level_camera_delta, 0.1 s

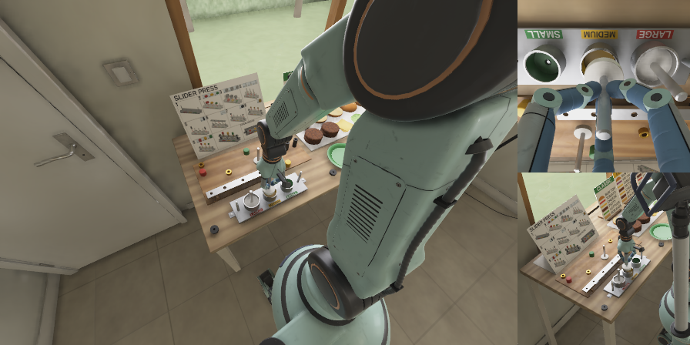R 40 555 345, 0 100 0, -100 0 4, 6, tips 0 -11 146, 10 6 146, -10 6 146. Base. Head -30 55. Camera 670, 0 82 58, 100 0 0

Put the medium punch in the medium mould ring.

R505500499500500499494t500511494i485492491m515491491 B500500500
